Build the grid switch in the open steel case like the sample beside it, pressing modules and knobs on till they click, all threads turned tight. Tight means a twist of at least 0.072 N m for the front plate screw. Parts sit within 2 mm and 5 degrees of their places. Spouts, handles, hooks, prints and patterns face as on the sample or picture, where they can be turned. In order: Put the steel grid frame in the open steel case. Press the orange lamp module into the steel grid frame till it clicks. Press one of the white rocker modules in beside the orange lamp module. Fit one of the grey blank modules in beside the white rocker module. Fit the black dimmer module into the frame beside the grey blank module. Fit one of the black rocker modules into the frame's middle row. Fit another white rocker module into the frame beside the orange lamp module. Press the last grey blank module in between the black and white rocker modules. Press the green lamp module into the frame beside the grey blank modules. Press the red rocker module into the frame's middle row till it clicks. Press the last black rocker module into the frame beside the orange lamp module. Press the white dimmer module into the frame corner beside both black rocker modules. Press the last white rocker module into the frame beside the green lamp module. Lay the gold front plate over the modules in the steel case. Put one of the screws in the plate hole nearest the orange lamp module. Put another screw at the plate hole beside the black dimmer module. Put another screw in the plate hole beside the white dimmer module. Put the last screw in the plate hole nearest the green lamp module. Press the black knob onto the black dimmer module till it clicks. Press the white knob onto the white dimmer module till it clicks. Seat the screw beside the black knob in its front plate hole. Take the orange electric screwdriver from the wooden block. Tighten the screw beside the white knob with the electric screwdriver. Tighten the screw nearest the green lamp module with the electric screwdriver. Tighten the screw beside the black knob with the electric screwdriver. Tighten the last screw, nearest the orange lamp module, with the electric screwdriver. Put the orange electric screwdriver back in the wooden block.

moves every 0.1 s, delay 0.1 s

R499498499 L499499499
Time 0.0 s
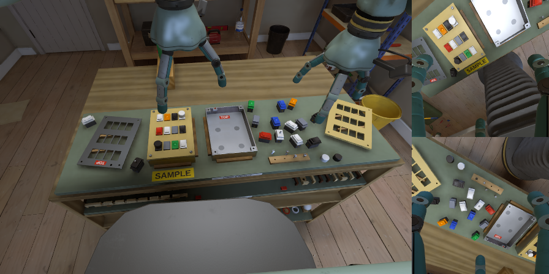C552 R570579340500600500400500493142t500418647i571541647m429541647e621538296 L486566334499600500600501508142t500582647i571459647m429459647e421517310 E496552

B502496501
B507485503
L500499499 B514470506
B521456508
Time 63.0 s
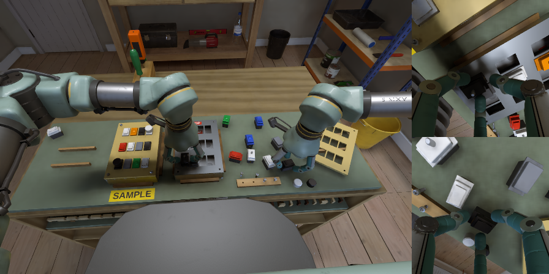C552 R561632325500600500596500528034t500475647i522513647m478513646e621550297 L482624326500600505492494600034t500524646i522487647m478487647e413561313 E496552

Rt500505500i495497500m504498500
Rt500504500m504498500
Rt500502499i497498499m502498499
Rt500504498i493496497m506496497
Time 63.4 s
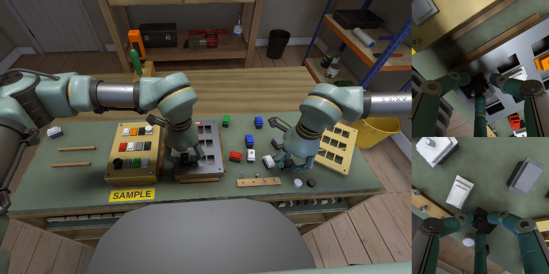C552 R561632325500600500596500528024t500480647i517510647m482511647e621550297 L482624326500600505492494600034t500525647i522488647m478487647e413561313 E496552

Rt500507496i489494494m510494495
Rt500507497m510495495 L499498498
L499492498
L499486498
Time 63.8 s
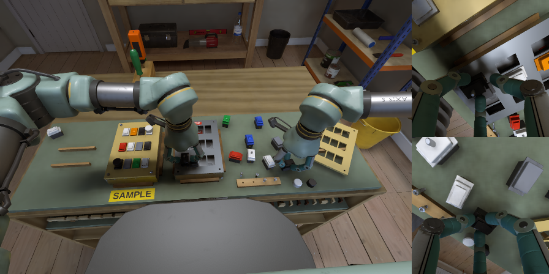C552 R561632325500600500596500528020t500483645i516508646m483509646e621550297 L482624326500600505492495600034t500525647i522488647m478487647e413561313 E496552

L499481499
L499481499t500495500i496502500m504502500
Rm510496496 L499485499497500500500t500494500i495503500m505503500
L499491498494500500500t500494500i495503500m505503500
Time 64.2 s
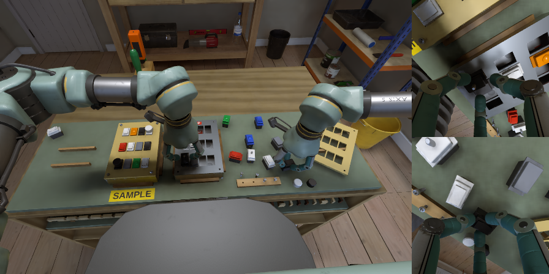C552 R561632325500600500596500528020t500483645i516508646m483508645e621550297 L482619326500600506492494600029t500522647i520489647m480488647e413557314 E496552

L500495497t500494500i495503500m505503500
L500497496t500494500i495503500m505503500
L500498495t500494500i495503500m505503500
L500499495t500494500i494503500m505503500
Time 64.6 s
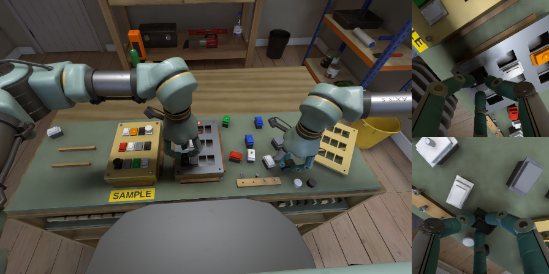C552 R561632325500600500596500528020t500483645i516508646m483509646e621550297 L482618326500600500492500600015t500514647i514492647m486492647e413557314 E496552

Lt500494500i494503500m505503500
L499501497t500494499i494503499m505503499
L499505498t500494499i494503499m505503499
L499509498t500496500i495503500m505503500
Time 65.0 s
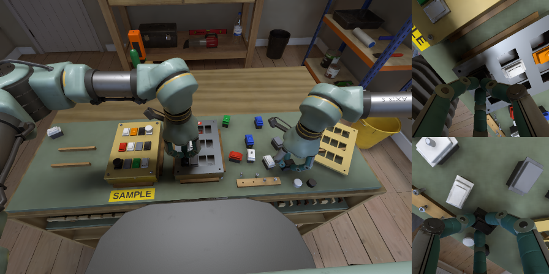C552 R561632325500600500596500528020t500483645i516508646m483509646e621550297 L483618325500600500492500600001t500507647i508495647m492495647e413557314 E496552

L499512499t500499499i498502499m502501499
L499513499t500495497i494504496m506504496
L499515499t500494497i494504496m506504496
L499516499t500493497i492504496m508504496
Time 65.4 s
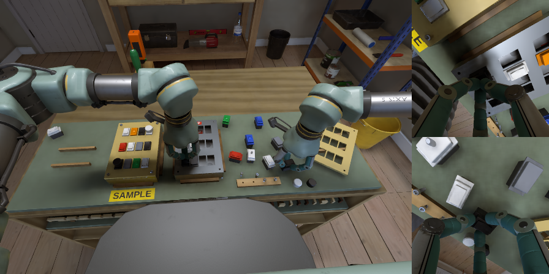C552 R561632325500600500596500528020t500483645i516508646m483509646e621550297 L483621325500600501492499600000t500506646i506497646m493497647e413560314 E496552

L499516499m510504496
L498517499i492504496
Ri490497496m510497496 L498516499m509504496
L498515499499500500500
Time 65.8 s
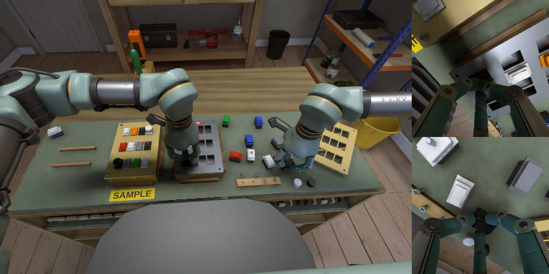C552 R561632325500600500596500528020t500483645i516508646m483509646e621550297 L483623326500600501492499600000t500503646i507498646m492498647e413562314 E496552

hold
Lt500494497i488503495m510503495
Lt500493496i487504494m511503494
Lt500491495i486505493m513504493
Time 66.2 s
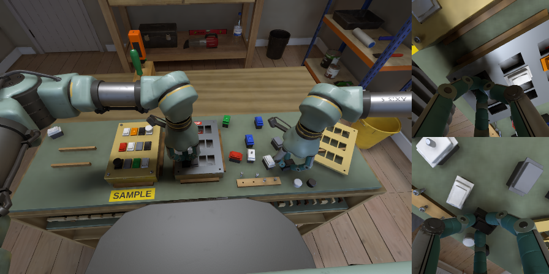C552 R561632325500600500596500528020t500483645i516508646m483509646e621550297 L483625326500600501492499600000t500505646i508499647m492499647e413562314 E496552

R499497499 L499507496t500490495i485505493
R499485500 L499500496
R499470500 L499492496t500492497i488504495m510503495
R497456500 L499485496t500498499i495501499m504500499
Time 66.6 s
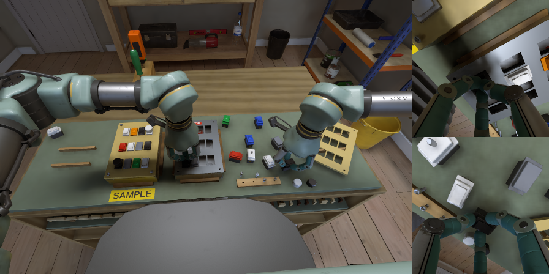C552 R561630325500600500596500528020t500483645i516508646m483509646e621550297 L483625325500600500492500600000t500506647i509499647m493499646e413562314 E496552

R494450499500499500500 L497479497t500505500i502497499m497497500
R487456501500493500500 L488478501500503500500t500513499i509492498m491493499
R480468503500487500500 L475481506500506500500t500520500i514489499m485489500
R471481506499480500500 L457488512500510500500t500516500m487491500
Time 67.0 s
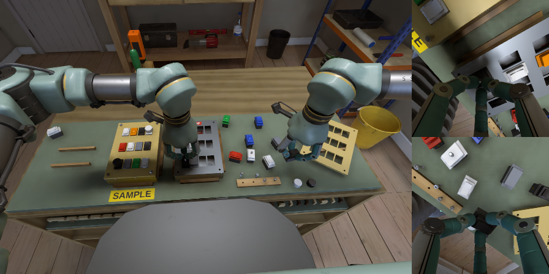C552 R558616326500600500595500533020t500483645i516508646m483509646e621542297 L480619325500600500494500600019t500518647i516492646m485492646e411557313 E496552

R464491509499476501500 L442493516500514500500
R460495511499474501500 L432497518501516500500
R458498510499473501500 L428498519500518500500i501499500
R458498509499473501500t500504498i489497495m511496495 L427498519501518500500
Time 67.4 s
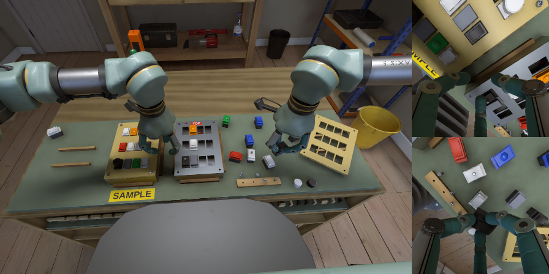C552 R548614328499600498583501556020t500483645i516508646m483509646e612540305 L462617330500600500509500600037t500527647i523487647m477487647e396553306 E496552

R458499509499473501500 L427498519500518500500
R458499510499473501500 L426499519501518500500
R458499510500473501500 L426499519500518500500
R458499510500473501500 L426499520500518500500
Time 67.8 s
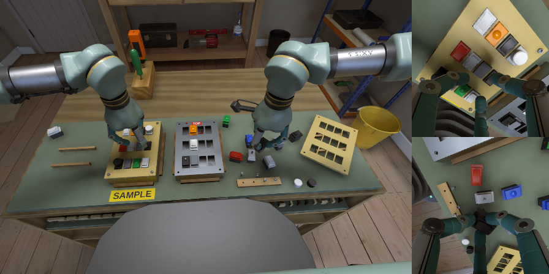C552 R535614332499600497564503577020t500483645i516509646m483509646e601538313 L440617336500600500528500596038t500527647i523487647m476487647e383550295 E496552

R459499510500473501500 L427499520500518500500
R459499510499473501500 L427499520501519501500
R459499510499473501500 L427499519501519501500
R459499510499473501500 L427498519501519501500
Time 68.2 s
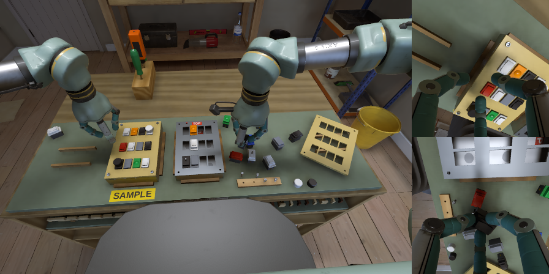C552 R523614335500600496540504592020t500483645i516509646m483509646e589537319 L418618342500600500546500589038t500527647i523487647m476487647e375548287 E496552

R459499510499473501500 L427498519501518500500
R459499510499473501500 L428498519500518500500
R460499510499473501500 L428498520500518501500
R464503509500475501500 L428498520501519501500
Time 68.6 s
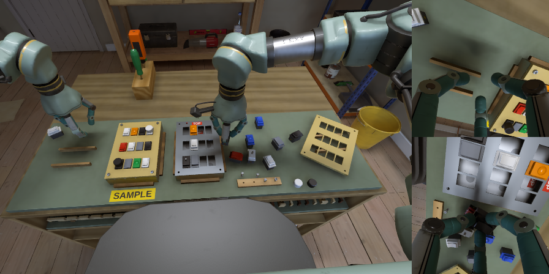C552 R512614338500600495516505599020t500483645i516509646m483509646e579537323 L399618348501600500560500580038t500527647i523487647m476487647e372547283 E496552

R470509507500478501500 L428498520501519501500
R480516504500485501500 L429499519501519501500
R488521502 L433501518501518501500
R496517501t500504499 L447507514500514501500
